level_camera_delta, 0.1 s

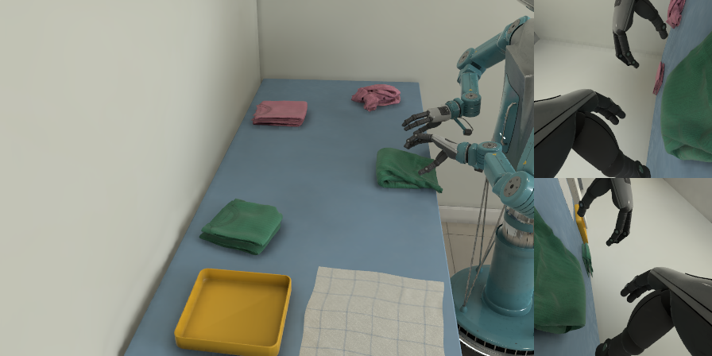R 468 847 1697, -79 59 15, -54 -57 -62, 80, tips 15 0 125, 21 94 125, 4 94 125. L 434 848 1495, -80 59 12, 30 57 -76, 80, tips 15 0 125, 21 -94 125, 4 -94 125. Base. Camera 966, -2 52 86, 100 4 0

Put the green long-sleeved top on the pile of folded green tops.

R482498501494505486499t500500500i500500500m500500500 L482497506501496484500t500499500i500500500m500500500
